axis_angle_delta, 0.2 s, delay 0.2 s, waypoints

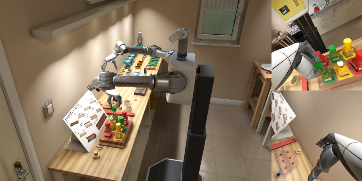R 682 -335 1163, 0 0 -100, 88 48 0, 104, tips 9 -10 133, 25 112 135, 6 113 135, -11 113 131. L 524 60 1028, -2 14 -99, 99 14 0, 23, tips 15 -30 134, 28 -68 136, 7 -70 135, -11 -46 60. Base. Camera 61 1365 1915, 19 -86 -48, -98 -22 0

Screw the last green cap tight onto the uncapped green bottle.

right position: 0.0 0.1 0.0; ring: 0.0 0.0 0.0
left position: 0.0 0.0 -2.6; gripper: 0.9; thumb: 0.4 -3.5 -1.4; index: -0.5 2.2 -0.9; middle: -0.1 1.5 -0.7; ring: 0.0 0.1 0.1
base: 0.0 0.0 0.0
